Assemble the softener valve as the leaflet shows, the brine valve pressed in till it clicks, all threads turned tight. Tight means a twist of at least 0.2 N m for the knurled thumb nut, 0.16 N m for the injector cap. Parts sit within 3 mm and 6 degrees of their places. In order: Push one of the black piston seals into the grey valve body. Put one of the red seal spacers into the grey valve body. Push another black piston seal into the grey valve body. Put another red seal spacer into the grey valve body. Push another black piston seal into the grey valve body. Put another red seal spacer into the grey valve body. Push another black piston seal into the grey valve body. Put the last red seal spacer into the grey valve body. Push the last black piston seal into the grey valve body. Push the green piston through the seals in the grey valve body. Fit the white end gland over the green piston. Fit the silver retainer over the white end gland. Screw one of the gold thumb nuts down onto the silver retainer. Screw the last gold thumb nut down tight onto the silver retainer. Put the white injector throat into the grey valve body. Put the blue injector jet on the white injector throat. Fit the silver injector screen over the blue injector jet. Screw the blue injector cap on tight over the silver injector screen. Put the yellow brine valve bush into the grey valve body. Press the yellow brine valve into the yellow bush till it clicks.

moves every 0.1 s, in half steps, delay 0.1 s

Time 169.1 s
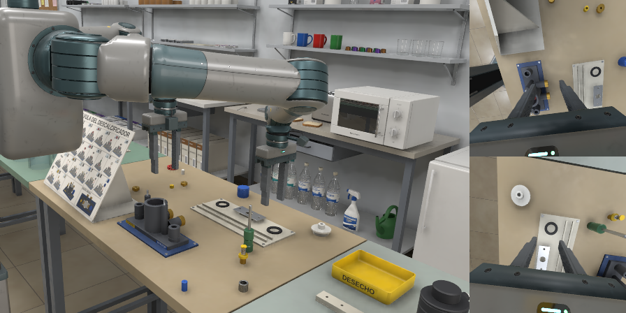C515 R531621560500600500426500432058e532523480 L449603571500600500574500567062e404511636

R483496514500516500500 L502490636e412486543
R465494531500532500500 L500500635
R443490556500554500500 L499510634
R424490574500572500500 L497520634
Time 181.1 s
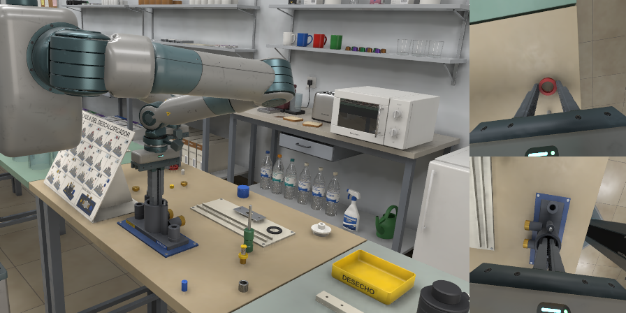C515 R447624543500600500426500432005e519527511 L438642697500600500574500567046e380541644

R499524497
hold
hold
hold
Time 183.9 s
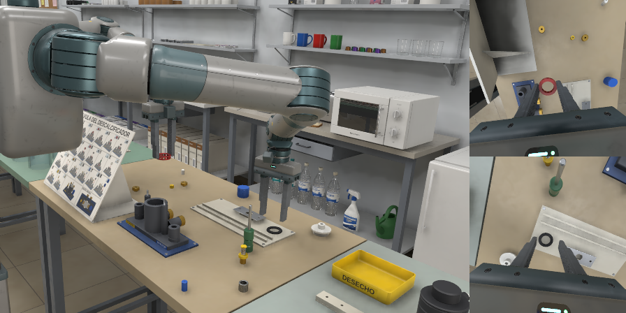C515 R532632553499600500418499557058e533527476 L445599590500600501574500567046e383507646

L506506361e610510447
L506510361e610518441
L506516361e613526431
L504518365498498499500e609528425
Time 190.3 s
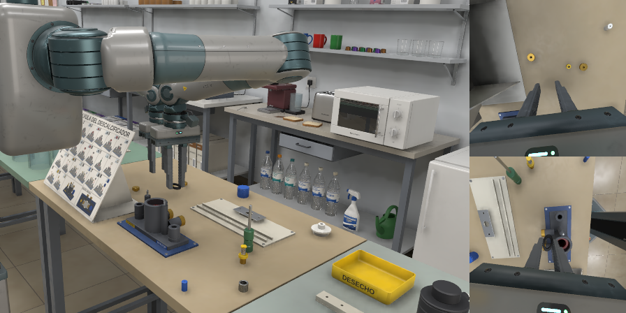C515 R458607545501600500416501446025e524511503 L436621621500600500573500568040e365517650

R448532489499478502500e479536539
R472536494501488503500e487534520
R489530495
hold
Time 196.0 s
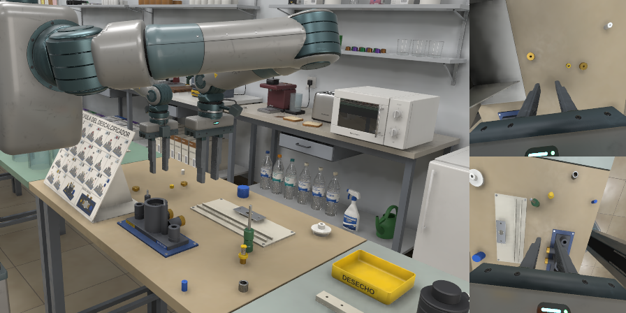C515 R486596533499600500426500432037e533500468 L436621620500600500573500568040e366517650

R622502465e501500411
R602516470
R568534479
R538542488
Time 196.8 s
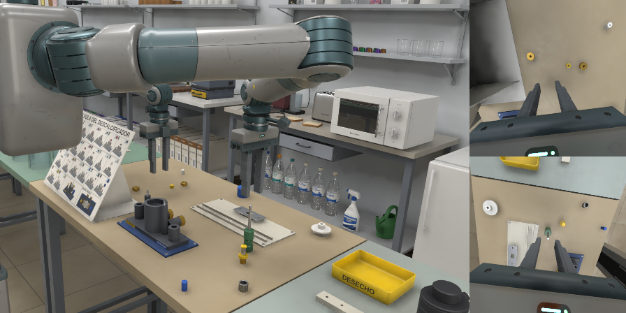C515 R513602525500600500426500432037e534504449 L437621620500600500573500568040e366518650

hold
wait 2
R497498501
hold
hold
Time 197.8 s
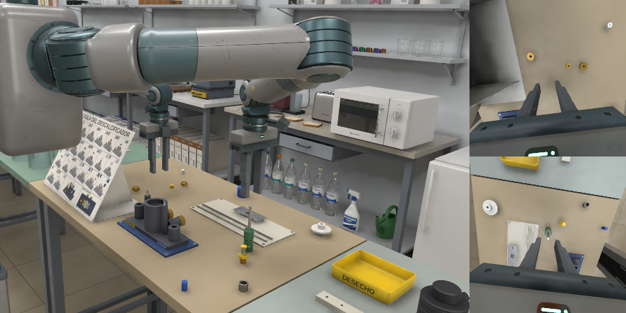C515 R513604525500600500426500432037e534504449 L436621620500600500573500568040e366518650

R497562497
R496554498e503528519
R498538499502500501500
hold
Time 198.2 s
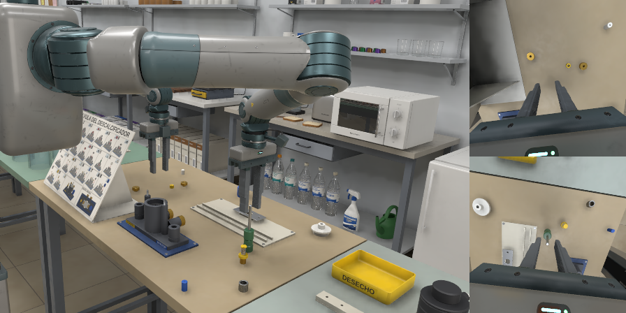C515 R513614525500600499426500432037e535510451 L437621620500600500573500568040e366518650

R498508499
R498500499
R498498499500500500464
hold
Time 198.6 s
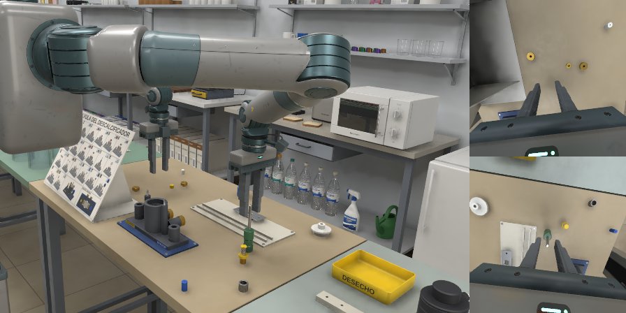C515 R513616525500600500426500432035e535511452 L436621620500600500573500568040e366517650

hold
hold
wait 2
R496474500
R490450502
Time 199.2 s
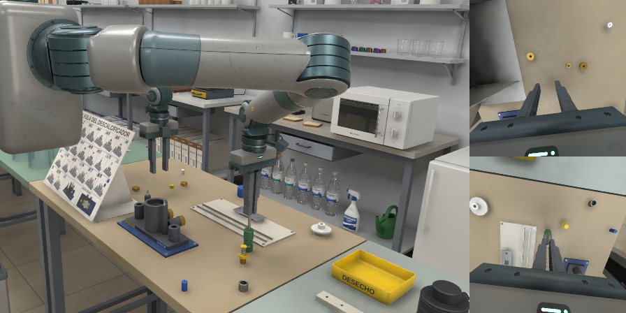C515 R513616525500600500426500432007e535511452 L437621620500600500573500568040e366517650

R468426508
R442416514e497456523
R412416521e496452544
R397422527e495452563
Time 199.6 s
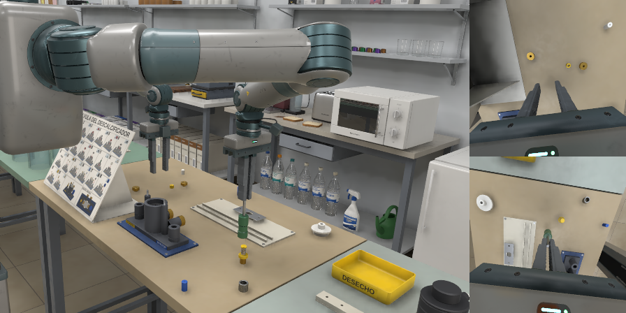C515 R507604527500600500426500432007e535506452 L437621620500600500573500568040e366517650

R385428529e492454579
R383434530
R380436531
R380438531
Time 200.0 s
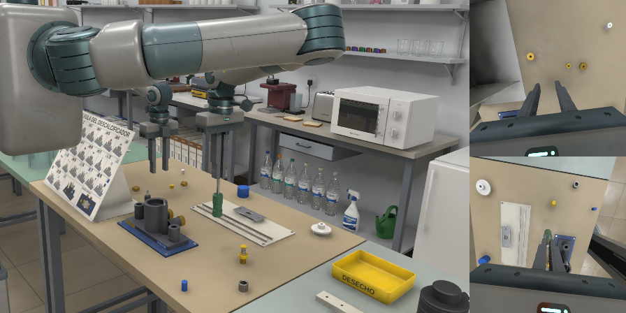C515 R488592532500600500426500432007e533498464 L437621620500600500573500568040e366518650

R378440530
R378442530e462450612
R375450531
R375464531
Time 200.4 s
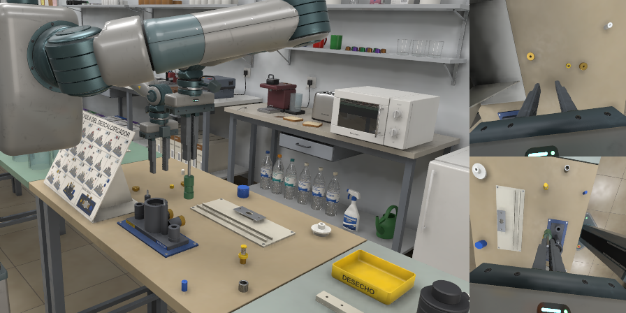C515 R468582537500600500426500432007e529490482 L437621620500600500573500568040e366518650

R386486527
R405508522
R438530512
R465540505
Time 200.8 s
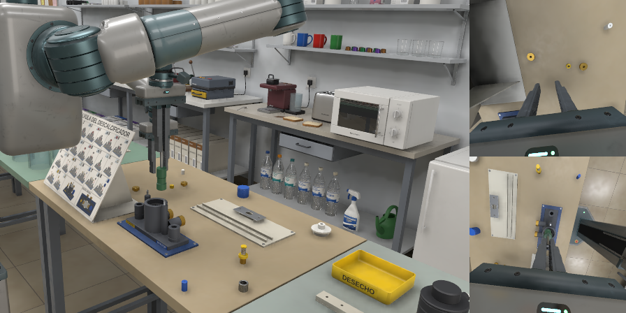C515 R449581542500600500426500432007e520486502 L436621620500600500573500568040e366518650

R487532499
hold
hold
hold
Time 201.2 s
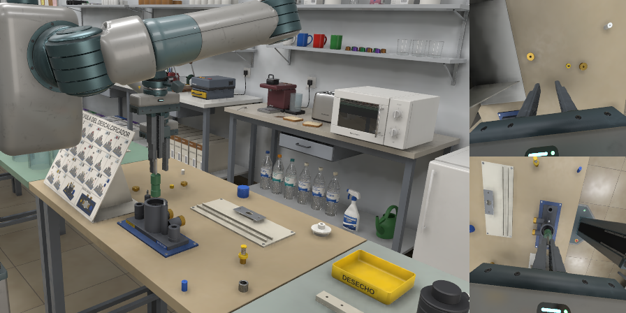C515 R446586543500600500426500432007e518491508 L437621620500600500573500568040e366518650

hold
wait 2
R500500496
hold
R500498496
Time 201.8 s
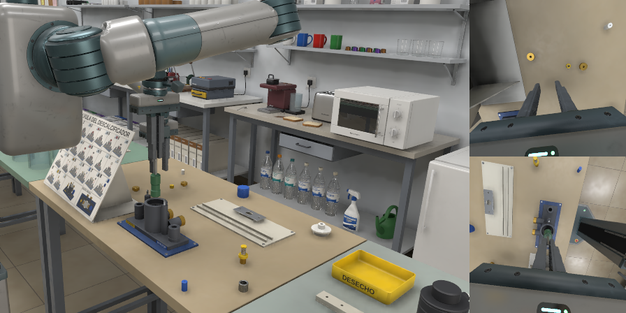C515 R446586543500600500426500432007e518491508 L436621620500600500573500568040e366518650

Re499494497
hold
hold
R498516499
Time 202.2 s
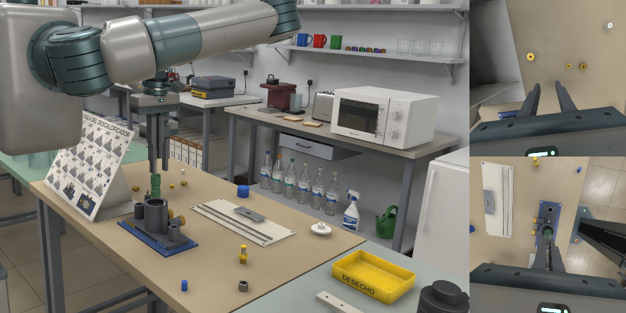C515 R447586543500600500426500432007e518490508 L436621620500600500573500568040e366518650

R500534500
R500546500
R501546498
R501542498
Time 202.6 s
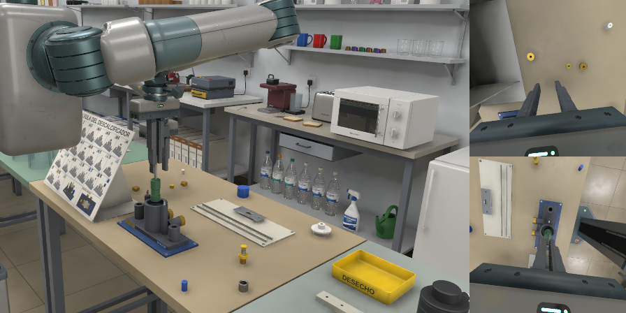C515 R446590543500600500426500432007e518494510 L436621620500600500573500568040e366518650

R499538497
R499534497
R500534496e499528506
R500526496e498518506
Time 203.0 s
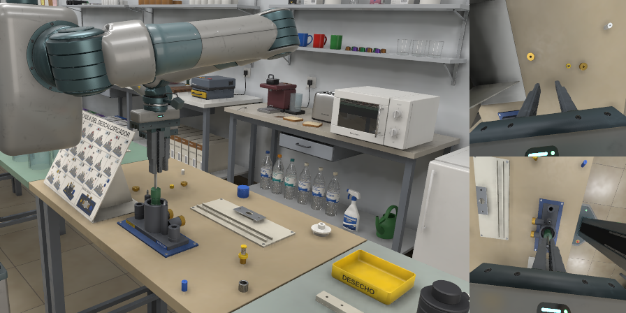C515 R446597543500600500426500432007e519500511 L436621620500600500573500568040e366518650

hold
hold
hold
hold
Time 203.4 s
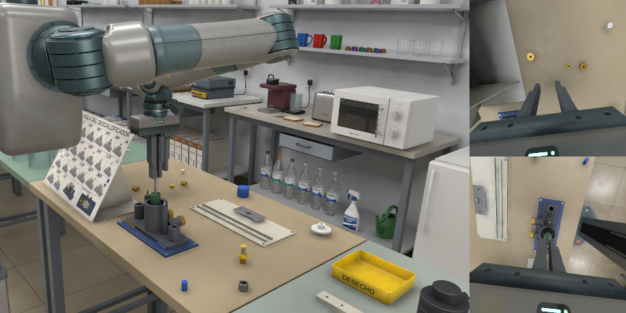C515 R446600544500600500426500432007e519501512 L436622620500600500573500568040e366518650

R500504496500500500513
hold
hold
R501498498
R499488497
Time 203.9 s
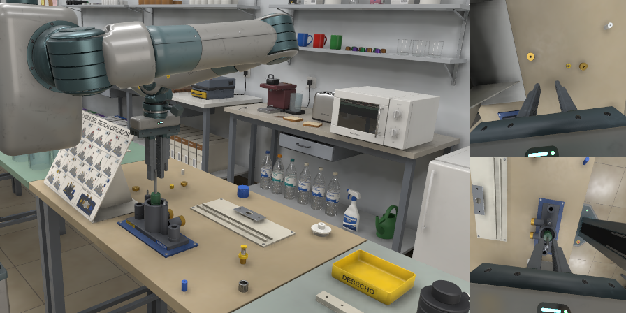C515 R446601543500600500426500432020e519502512 L436622620500600500573500568040e366518650

R499470497
R499458497
R501454498
R502462496
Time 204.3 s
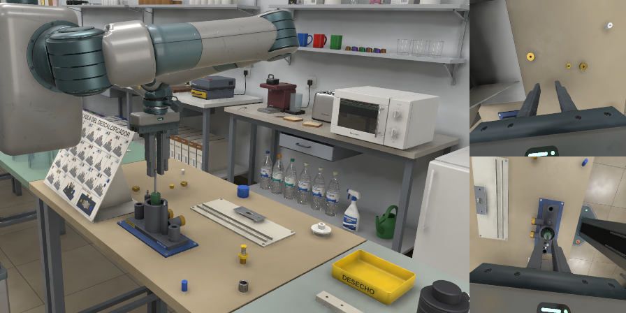C515 R446597543500600500426500432020e519499511 L436621620500600500573500568040e366518650

hold
hold
R499498497
R499498497500500500480
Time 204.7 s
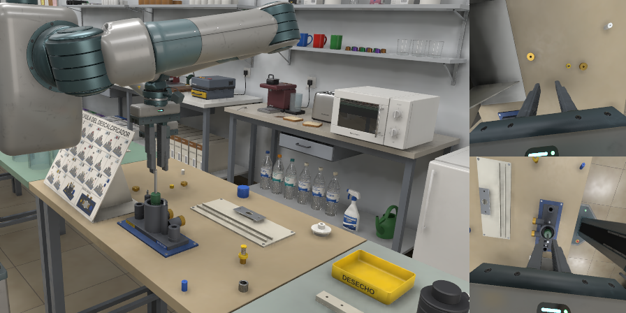C515 R447592543500600500426500432020e519496510 L436621620500600500573500568040e366518650

hold
hold
hold
R499506497
R499516497
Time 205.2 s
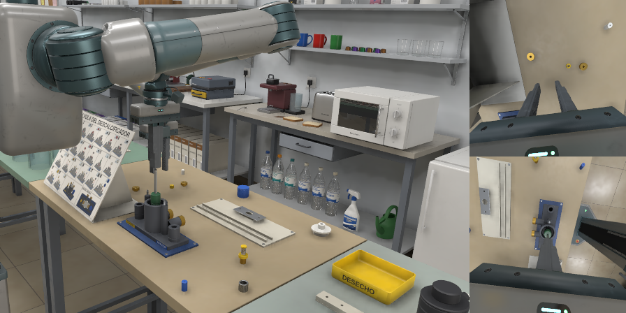C515 R447592543500600500426500432000e519495510 L436621620500600500573500568040e366518650

R499528497
R499534497
R500536496
R500538496e496526509
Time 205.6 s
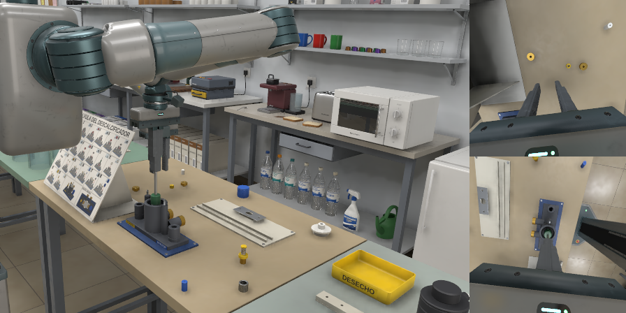C515 R446595543500600500426500432000e519498511 L436621620500600500573500568040e366518650

R501530498e500522504
R499520497e501514503
R499510497
hold
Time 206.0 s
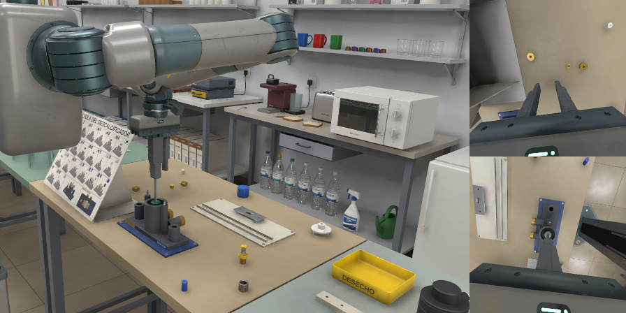C515 R447600544500600500426500432000e519502512 L436621620500600500573500568040e366518650

hold
R500516496
R500528496
R500538496
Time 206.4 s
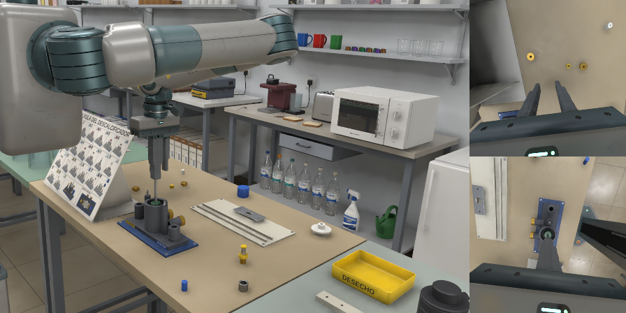C515 R446601543500600500426500432000e519502512 L436621620500600500573500568040e366518650

R500538496
R500530496
hold
hold
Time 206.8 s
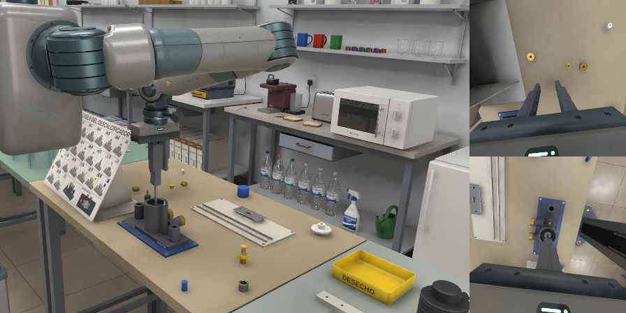C515 R447605544500600500426500432000e519506512 L436621620500600500573500568040e366518650

hold
R502494496
R506470496
R524452500e510454472
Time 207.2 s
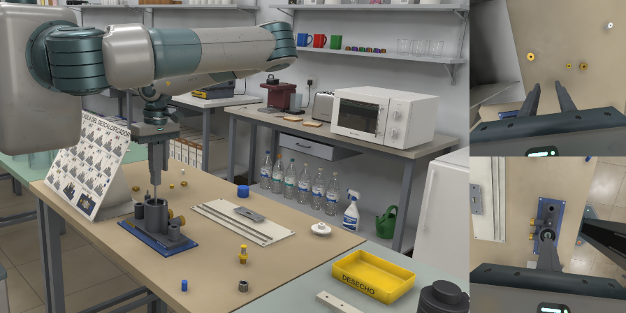C515 R447605543500600500426500432000e519506512 L436622620500600500573500568040e366518650

R549446502
R583464505
R612484509
R632498511
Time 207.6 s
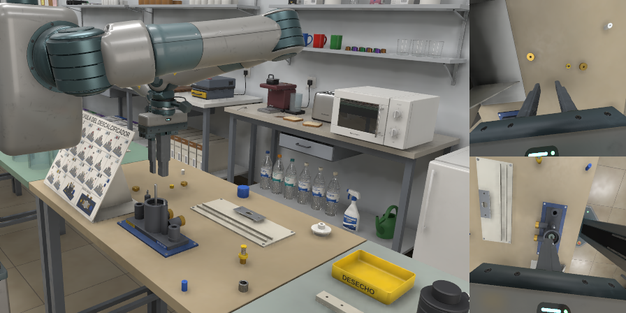C515 R454598544500600500426500432000e522499505 L436621620500600500573500568040e366518650

R639506512500500500540e537498405
R639510512501500498540
R639512512501500498524
R639516512
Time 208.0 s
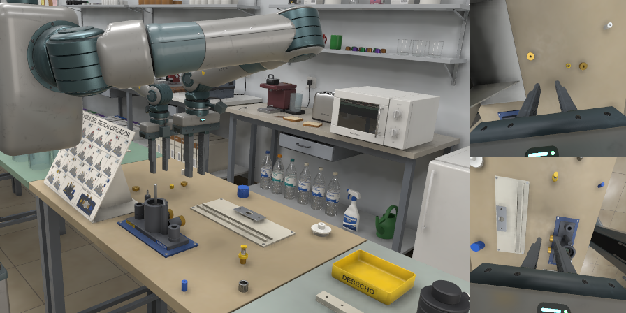C515 R477598547499600500426499432041e529498488 L437621620500600500573500568040e366518650

R639518512
R639522512e511520459
R636524513e508520471
R636528513e506522481
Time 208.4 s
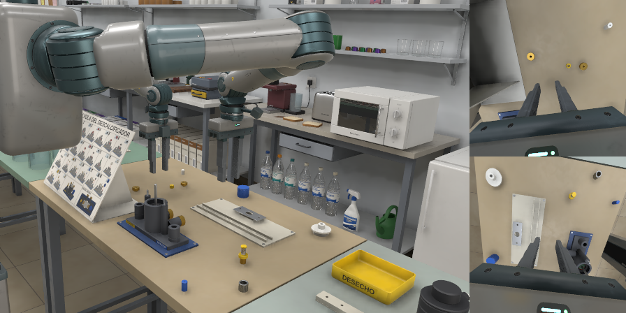C515 R500601549499600500426499432042e532501477 L436621620500600500573500568040e366518650

R634530512
R634532512
R633534514
R633536514
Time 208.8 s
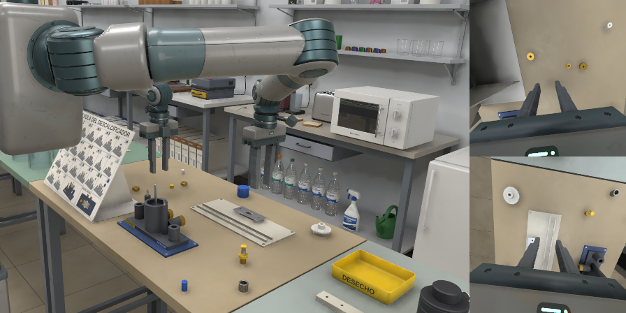C515 R524607552499600500426499432042e533505474 L436621620500600500573500568040e366518650

R632540513
R632542513
R629544514
R616552513
